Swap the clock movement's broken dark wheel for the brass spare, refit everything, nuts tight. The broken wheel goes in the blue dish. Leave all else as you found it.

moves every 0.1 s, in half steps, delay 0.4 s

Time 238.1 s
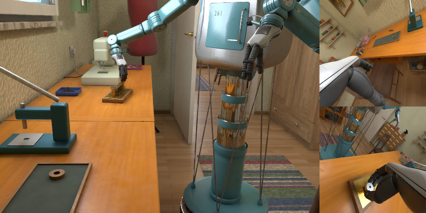C517 R449581654500600500539500408020t515529624i524564625m507564625e498503666 L571535459500600500560500580096t515512623i521394624m504394625e650520492

R500500500500606500500t503511498e592490563
R499502502499602502500t503512497i499494498m499495498
R499502502499596502500
R500500500499582502500
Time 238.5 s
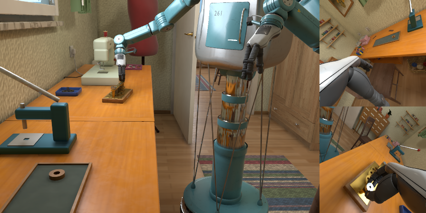C517 R450581654501600501484501401019t514529624i524563625m507563624e513503679 L571535459500600500560500580096t515512623i521394624m504394625e650520492

R501500498499568502500m500496499e527484519
R499500497497562501500e539522500
R499500497497566501500
R499500497499574502500
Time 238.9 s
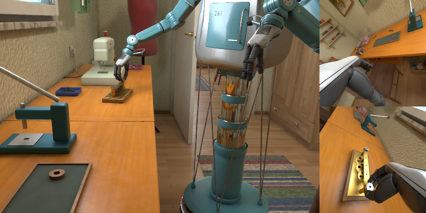C517 R450581654501600501430501428018t515530624i524563625m506562624e524500686 L571535459500600500560500580096t515512623i521394624m504394625e650520492

R498500499500582500500
R498502499500594500500
R496502498502604501500
R496500498502610501500
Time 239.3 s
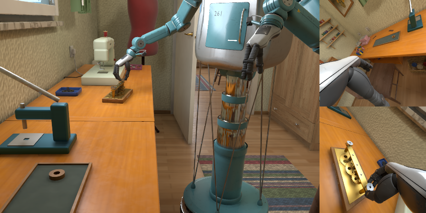C517 R450581654500600500404500473018t514530624i524563625m506562625e536507684 L571535459500600500560500580096t515512623i521394624m504394625e649521492

R498500499501610498500t504512497
R498502499501610498500
R498502499501610498500e435526396
R496502498501610498500
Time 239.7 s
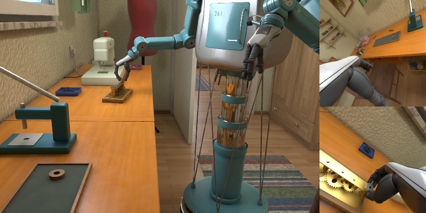C517 R450581654500600500409500542018t514529624i524562625m506562625e543529661 L571535459500600500560500580096t515512623i521394624m504394625e649521492

R496500498501610498500
R498500499501610498500
R498500499501610498500
R498500499501610498500
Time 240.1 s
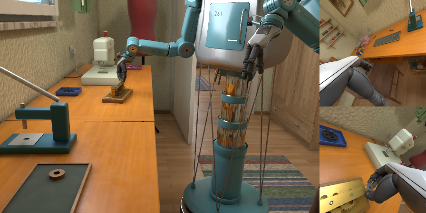C517 R450581654500600499465501594018t515528624i524562625m506561624e532535639 L571535459500600500560500580096t515512623i521394624m504394625e649520492

R498500499501610498500t504514496i499496499
R498500499501610498500
R498500499499604497500t504511497i499497499m500498499
R498500499498570499500t501504500i500499500m500499500
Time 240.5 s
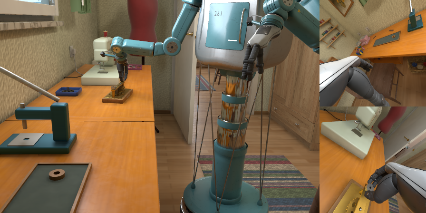C517 R450581654499600500542500591018t515528624i524562625m506562624e512530624 L571535459500600500560500580096t515512623i521394624m504394625e649520492

R498500499498532499500t500499500i500500499m500499500
Rt500498500i500501500m500501500
R498500499498498499500t500498500i500502500
R498500499498462499500t501497500i500503500m500502500
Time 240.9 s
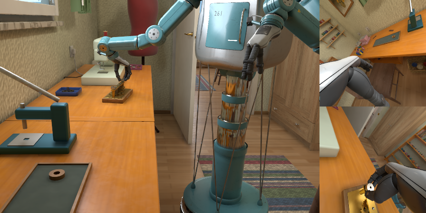C517 R450581654500600501589500545019t515529624i524562625m506563625e495517623 L571535459500600500560500580096t515512623i521394624m504394625e649520492

R498500499498420499500t501495500i500505500m500505500
R502500496500396500500t501496500i500505500m500506500
R502500496500390500500t500498500i500504501
R501502498500390500500e603554535
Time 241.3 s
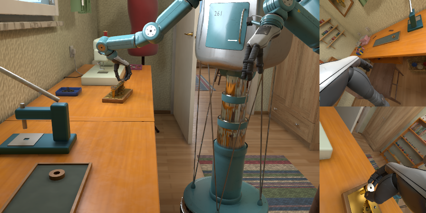C517 R449581654500600500587500550023t514526624i524564625m506565625e496518623 L571535459500600500560500580096t515512623i521394624m504394625e649520492

R500502500500392500500i500502500m501500500
R501502498500392500500i500501500e598530574
R501500498498392499500
R500500500498390499500e581500602
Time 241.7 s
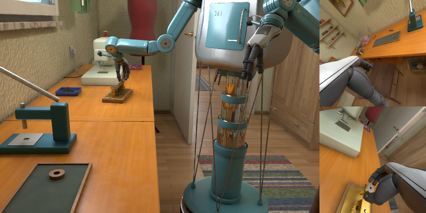C517 R449581654500600500528500596033t515523624i524570625m506571625e515531625 L571535459500600500560500580096t515512623i521394624m504394625e649520492

R499500502498392499500
R499500502500392500500
R499500502497392501500e541448624
R499500502497390501500
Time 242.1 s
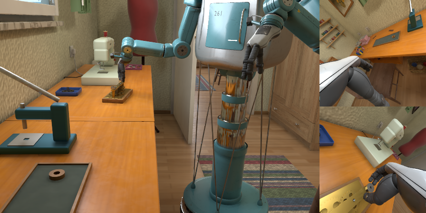C517 R449581654500600500461500592033t515523624i524571625m507570625e530535636 L571535459500600500560500580096t515512623i521394624m504394625e649520492

R498498504497392501500
R497498503497402501500
R497498503496414500500
R497498503496422498500
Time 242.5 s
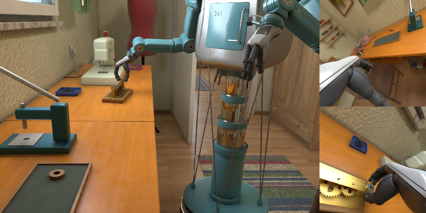C517 R450582653501600501404500528033t515523624i524571625m507570625e543525666 L571535459500600500560500580096t515512623i521394624m504394625e649520492

R496498505498434499500e418394551
R493498506500444500500e433428523
R493498506500448500500e460474502
R496496505500442500500e486524483
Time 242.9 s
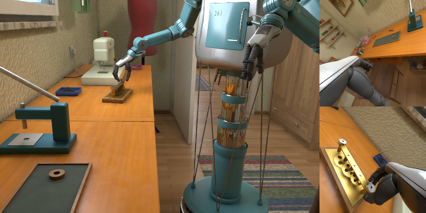C517 R450582653500600500407501464033t515523624i524571625m507570625e533504686 L571535459500600500560500580096t515512623i521394624m504394625e650520492

R496496500498426499500e490558463
R499498497498410499500
R499500497497400501500
R498500499499394502500
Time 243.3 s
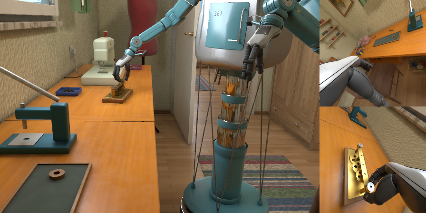C517 R450582654501600501429501430033t515523624i524571625m507570625e524497688 L571535459500600500560500580096t515512623i521394624m504394625e649520492

R500500500502394501500
R499498502503398499500
R498496504503428499500
R498496504503466499500
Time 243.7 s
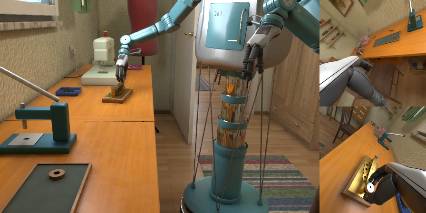C517 R450582653500600499489499401033t515523624i524571625m507570625e512504678 L571535459500600500560500580096t515512623i521394624m504394625e649521492

R500500504
hold
hold
hold
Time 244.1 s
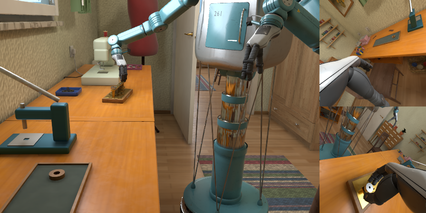C517 R449581653500600499539500408033t515523624i524571625m507570625e499503667 L571535459500600500560500580096t515512623i521394624m504394625e649521492

Rt500501500i500499500m500499500
Rt500505500i500495500m500495500
Ri500495500
Rt500504500i500495500m500495500
Rt500504500i500495500m500495500
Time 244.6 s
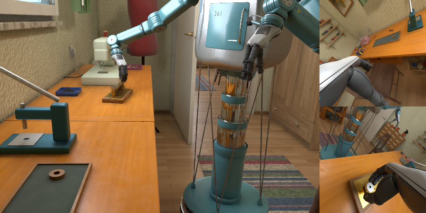C517 R449581654500600500539500408033t515523624i524571625m507570625e498503666 L571535459500600500560500580096t515512623i521394624m504394625e649521492

Rt500504500i500495500m500495500
Rt500504500i500499500m500495500
Rt500503499i499498499m499499499
Rt501508498i499495498m499497498
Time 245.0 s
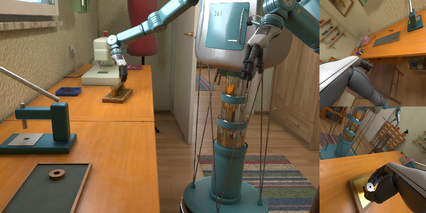C517 R449581654500600500539500408022t515528624i524565626m507564625e498503666 L571535459500600500560500580096t515512623i521394624m504394625e649521492

Rt501513496i499493498m499495497
R500500500500502500500t501512497
R500500500500528500500t501512497i499492498m500493498
R500502500500566500500
R500500500500594500500m500494498
R500500500499604502500
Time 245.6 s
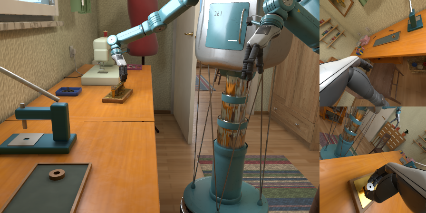C517 R449581654500600500539500408018t515530624i524564625m506563625e498503666 L571535459500600500560500580096t515512623i521394624m504394625e649521492

R499500502499606502500
R501500503499602502500e579486548
R501500503499594502500
R500500500499582502500e546486525
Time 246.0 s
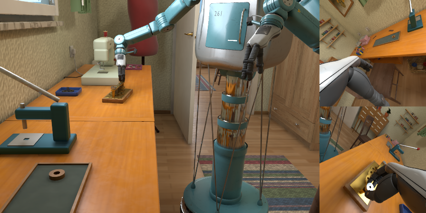C517 R449582654500600501482501402018t514529624i524563625m506562625e514504679 L571535459500600500560500580096t515512623i521394624m504394625e649521492

R501500498497574501500e555524500
R501500498497572501500e565560477
R499500497500578500500
R498500499500584500500
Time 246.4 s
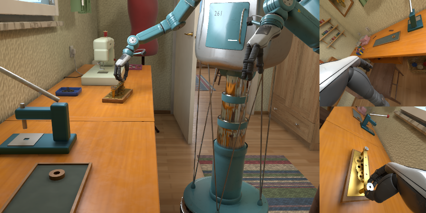C517 R450581654500600501425501434018t515529624i524563625m506562625e527500687 L571535459500600500560500580096t515512623i521394624m504394625e649520492

R498500499500594500500
R498500499502602501500
R498500499502608501500t503513496m500495498
R498500499500610500500
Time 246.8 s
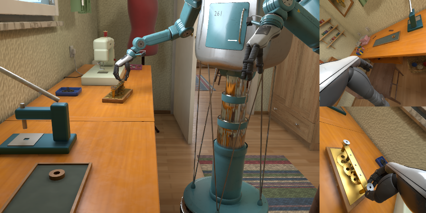C517 R450581654500600500402500483018t514529624i524562625m506562625e540515679 L571535459500600500560500580096t515512623i521394624m504394625e649521492

R498500499500610500500
R499500497501610498500
R497500497501610498500
R497500497501610498500
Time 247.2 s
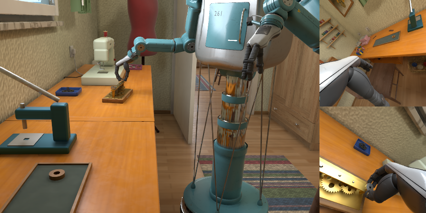C517 R450581654500600499416500554018t515528624i524562625m506561625e543533653 L571535459500600500560500580096t515512623i521394624m504394625e649521492

R496498498501610498500e400478425
R496498498502608496500
R496498498502608496500
R496498498501610498500
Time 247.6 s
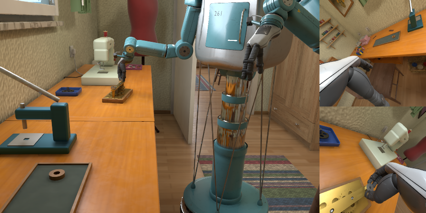C517 R450582654499600499479501598018t514528624i524562625m506561625e529536629 L571535459500600500560500580096t515512623i521394624m504394625e649520492

R496498498500610500500
R498498499500608500500i499496499
R496498498499582497500t502506499i499498499m500498499
R496498498499542497500t500499500i500500499m500499500
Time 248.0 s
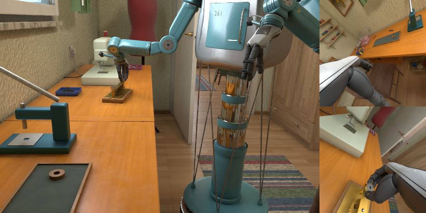C517 R450582654500600500554500584018t513528624i524561625m506562625e508527620 L571535459500600500560500580096t515512623i521394624m504394625e649520492

Ri500501500m500501500
R498498499t501498500i500501500m500501500
R498498499497474501500t501498500i500502500m500502500
R498500499498432499500t501496500i500503500m500503500
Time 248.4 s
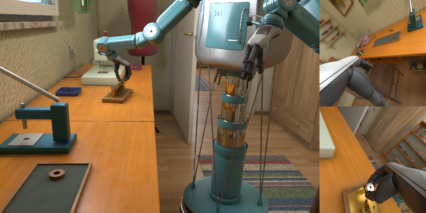C517 R450582654500600501591499542020t513528624i524563625m506563625e493516622 L571535459500600500560500580096t515512623i521394624m504394625e649520492

R499500497500402500500t501496500i500506500m500507499
R501500498500392500500m500507499
R501500498500390500500t501499500i500504500m500504500e607562521
R500502500500390500500
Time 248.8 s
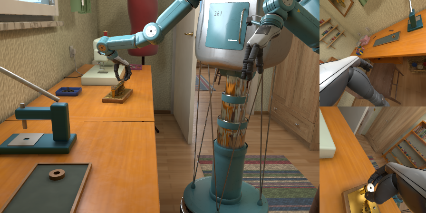C517 R449581654500600500580500560025t513525624i524565625m506566625e498520620 L571535459500600500560500580096t515512623i521394624m504394625e649520492

R500500500500392500500
R500500500500392500500m500499500e596524580
R500500500500392500500
R499500502498392499500
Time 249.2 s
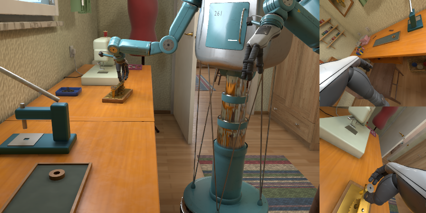C517 R449581654500600500515500599033t514523624i524570625m506572625e519533623 L571535459500600500560500580096t515512623i521394624m504394625e649520492

R499500502497392501500e565480614
R499500502497390501500
R499500502497390501500
R497498503497392501500
